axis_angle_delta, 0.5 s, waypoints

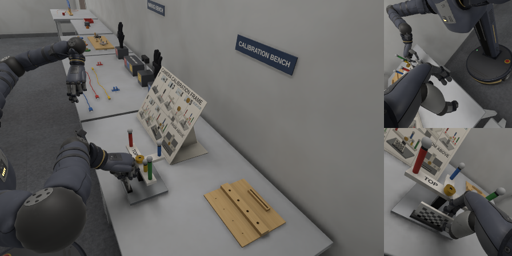R 463 -142 75, 16 5 -99, 99 -6 16, 8, tips 15 34 124, 25 56 125, 6 57 126, -10 43 56, -22 42 51. L 386 328 171, 0 0 -100, 35 94 0, 46, tips 15 -16 125, 24 -77 125, 6 -77 125, -10 -41 66, -21 -39 60. Base. Camera 327 -740 683, 45 70 -55, 87 -49 8

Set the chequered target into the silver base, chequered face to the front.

right position: -0.7 0.0 2.5; rotation: 0.07 1.00 -0.01 0.9; gripper: 1.6; thumb: 0.0 -0.3 0.0; index: -0.1 0.6 0.0; middle: 0.0 0.5 0.0; ring: 0.0 -0.2 0.6; little: 0.1 -0.2 0.7
left position: -0.1 -0.1 0.1; gripper: 4.6; index: 0.0 0.0 0.0; middle: 0.0 0.0 0.0; ring: 0.0 0.0 0.0; little: 0.0 0.0 -0.1
base: 0.0 0.0 0.0
